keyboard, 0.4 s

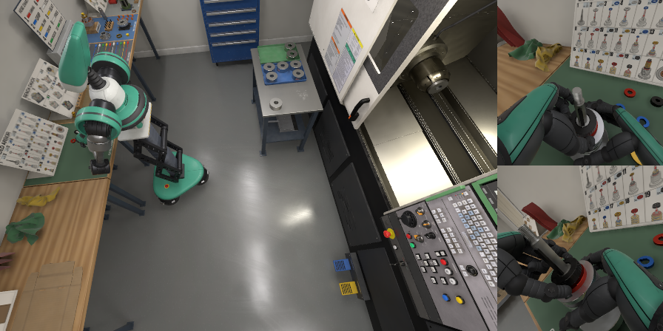R -1193 1285 808, 42 37 -83, -89 2 -45, 96, tips 15 -12 123, 21 104 125, 4 106 125, -13 106 122, -28 103 103. L -1194 1238 810, -38 87 31, 65 1 76, 37, tips 15 -12 124, 15 -83 125, 6 -43 74, -10 -40 66, -21 -39 60. Base. Camera 1361, -2 90 43, 100 2 0

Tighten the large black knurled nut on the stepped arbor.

R> r1 w1 x18 thumb 0 16 2 index 0 -12 1 middle 0 -11 0 ring 0 -11 0 little 0 -10 6 L> r4 w1 e1 x7 thumb 0 -4 0 index 0 4 0
